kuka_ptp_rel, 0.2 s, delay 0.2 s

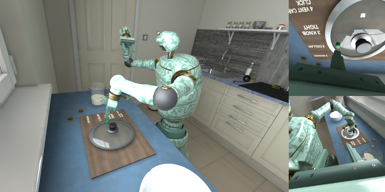R joints 92 34 -17 109 -102 127 -56, 414 -133 407, -13 81 -57, 99 16 1, 62. L joints 112 54 -101 115 -131 88 -142, 555 244 82, 30 0 -95, -2 100 0, 0. Torso joints 184. Base. Camera 514 903 526, -22 -88 -42, -98 19 12

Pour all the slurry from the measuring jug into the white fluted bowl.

R: PTP_REL {A1 0.02, A2 -0.03, A3 0.00, A4 0.04, A5 0.00, A6 -0.01, A7 0.06}
L: PTP_REL {A1 0.44, A2 0.62, A3 0.88, A4 0.55, A5 0.87, A6 0.12, A7 0.34}
L: GRIP(32.0)
